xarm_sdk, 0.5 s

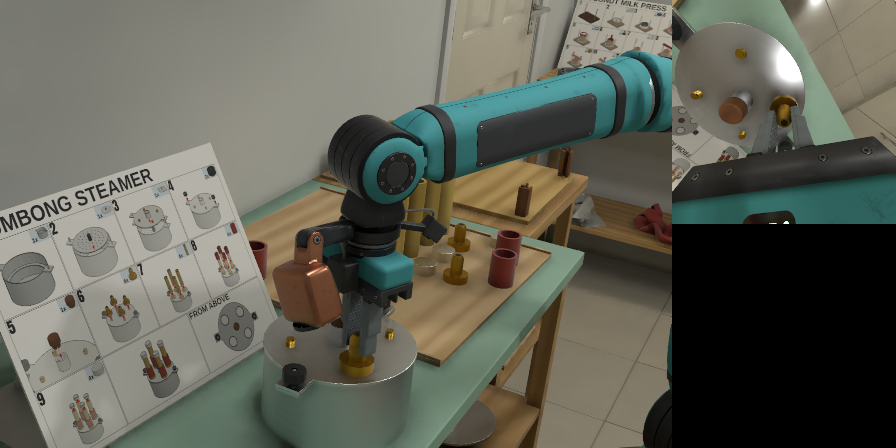R 409 583 965, 0 0 -100, -93 36 0, 20. Camera -23 1442 1514, 45 -81 -39, -86 -51 7
arm.set_servo_cartesian([408.9, 583.4, 964.9, 180.0, -0.2, -111.0])
arm.set_gripper_position(154)

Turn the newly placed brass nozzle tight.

arm.set_servo_cartesian([409.5, 584.4, 964.4, 180.0, -0.1, -178.9])
arm.set_gripper_position(0)
